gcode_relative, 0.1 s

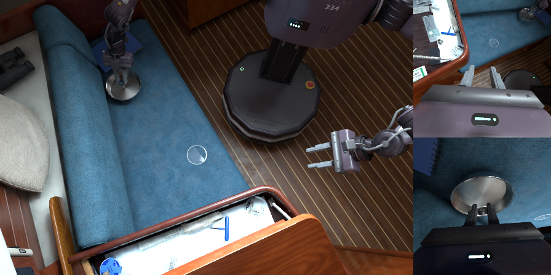R 293 -657 582, 51 9 -85, -17 99 0, 21. L 518 94 888, 17 -65 -74, -97 -26 0, 36. Camera 795 -142 1760, -28 -8 -96, -26 97 -1

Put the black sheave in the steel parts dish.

T1 G91 G1 X0.5 Y-3.6 Z-5.3 A-0.3 B-1.2 C-0.7 S17.5
